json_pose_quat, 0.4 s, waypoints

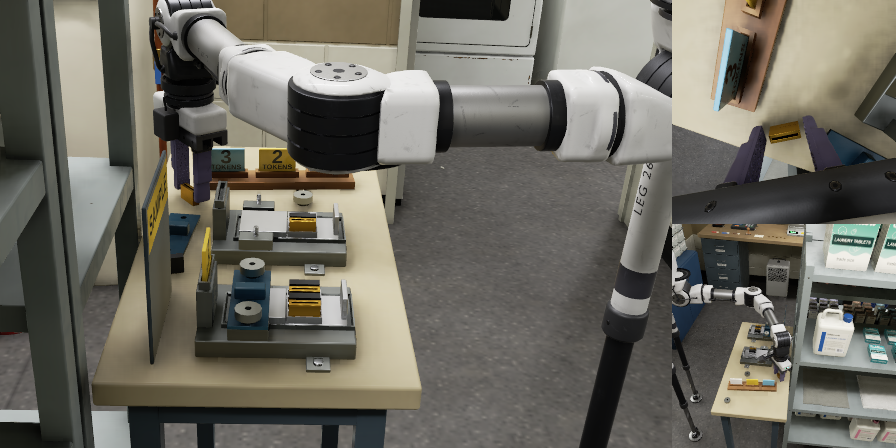R 651 -437 22, 0 0 -100, -30 96 0, 42. Base. Camera 892 637 511, -35 -83 -44, -93 37 5
{"arm": {"position": [0.651, -0.437, 0.022], "rotation": [0.002, 0.150, -0.989, -0.001], "gripper": 0.042}, "base": [0.000, 0.000, 0.000]}

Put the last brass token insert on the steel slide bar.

{"arm": {"position": [0.651, -0.437, 0.021], "rotation": [0.001, 0.150, -0.989, -0.002], "gripper": 0.020}}
